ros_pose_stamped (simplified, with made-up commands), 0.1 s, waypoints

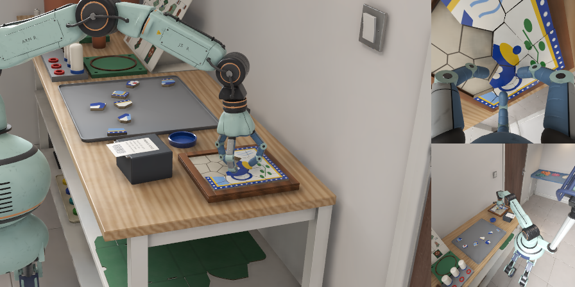R -394 -604 39, -13 -6 -99, -92 -37 14, 53, tips 0 -34 135, 30 17 136, -30 18 136. Base. Camera -1803 6 813, 85 -33 -42, -34 -94 4
pose: {position: {x: -0.3941, y: -0.6043, z: 0.0390}, orientation: {x: 0.827, y: -0.557, z: -0.036, w: 0.061}}
gripper: {position: 0.0531}
thumb: {thumb_x: 0.0000, thumb_y: -0.0343, thumb_z: 0.1353}
index: {index_x: 0.0299, index_y: 0.0174, index_z: 0.1357}
middle: {middle_x: -0.0299, middle_y: 0.0178, middle_z: 0.1356}
base: {forward: 0.0000, left: 0.0000, turn_left: 0.000}

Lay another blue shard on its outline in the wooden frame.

pose: {position: {x: -0.3088, y: -0.6075, z: 0.0520}, orientation: {x: 0.870, y: -0.490, z: -0.025, w: 0.048}}
gripper: {position: 0.0543}
thumb: {thumb_x: 0.0000, thumb_y: -0.0347, thumb_z: 0.1358}
index: {index_x: 0.0306, index_y: 0.0178, index_z: 0.1364}
middle: {middle_x: -0.0306, middle_y: 0.0180, middle_z: 0.1362}
base: {forward: -0.0003, left: 0.0000, turn_left: 0.000}
